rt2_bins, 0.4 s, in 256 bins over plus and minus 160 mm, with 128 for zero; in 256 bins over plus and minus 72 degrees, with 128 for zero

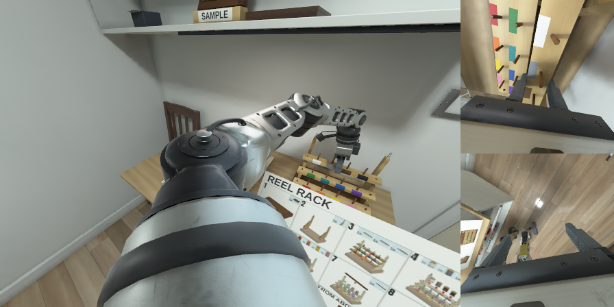R 386 -314 264, 0 0 -100, 0 -100 0, 110. L 575 471 136, 13 -12 -98, 71 71 0, 39. Base. Head 80 37. Camera 55 86 560, 14 79 -60, 98 -17 0

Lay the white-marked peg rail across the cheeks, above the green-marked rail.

0 128 128 128 128 128 128 0 128 128 119 128 128 128 188 128 128 128 128 128
